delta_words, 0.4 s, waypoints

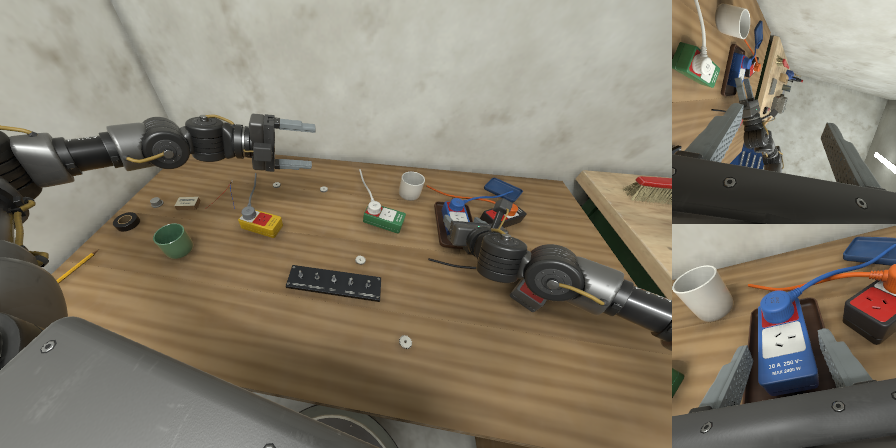R 337 495 463, 11 45 89, 99 0 -12, 68. L -63 304 511, 98 16 12, 16 -99 3, 80. Base. Head 19 47. Camera 543, 0 74 68, 100 0 0

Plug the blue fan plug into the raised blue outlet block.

R left 3 up 69 near 25 tipaway 1 L right 0 tipaway 0 B500500500
